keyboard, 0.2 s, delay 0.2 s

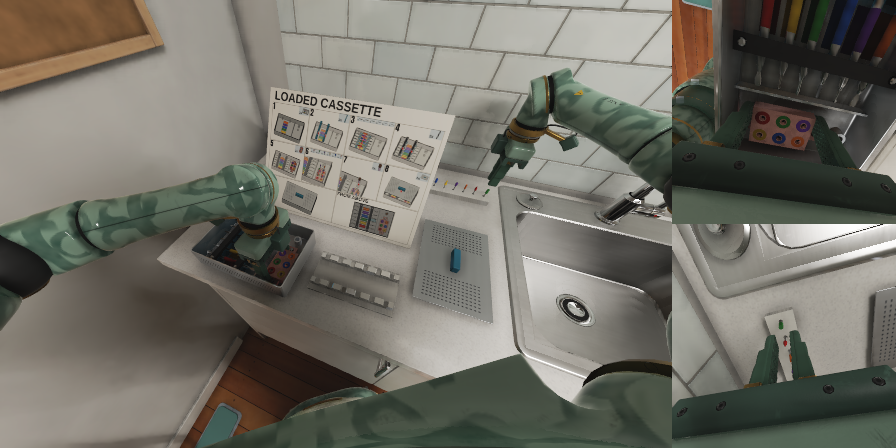R 427 386 482, 1 100 -1, -37 0 -93, 16. L -137 439 261, -1 100 0, 37 1 93, 71. Base. Head -13 50. Camera 467, 0 77 64, 100 0 0

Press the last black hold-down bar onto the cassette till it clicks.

R> f5 w1 L> x12
